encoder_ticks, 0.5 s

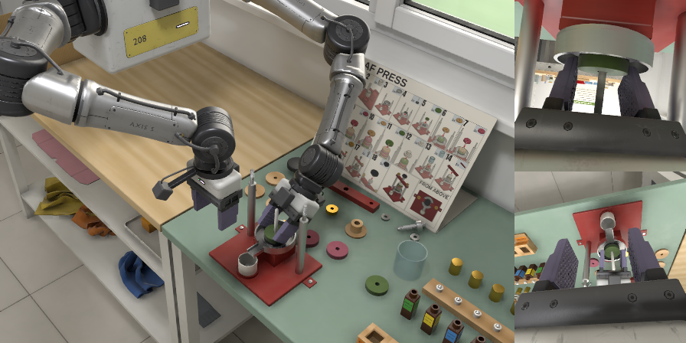R joints 106 40 -119 99 100 -70 -36, 541 -221 248, 0 0 -100, -100 0 0, 60. L joints 75 16 -109 74 124 -36 114, 534 -53 86, -11 -66 -74, 99 -17 0, 49. Torso joints 375. Base. Camera 1176 -724 994, -56 54 -63, 68 73 2
3249,2499,690,3173,3183,1257,1641,60,2906,2225,805,2892,3462,1635,3349,49,375,0,0,2048

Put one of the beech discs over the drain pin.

3249,2499,690,3173,3183,1257,1641,60,2942,2238,792,2932,3450,1635,3390,64,375,0,0,2048
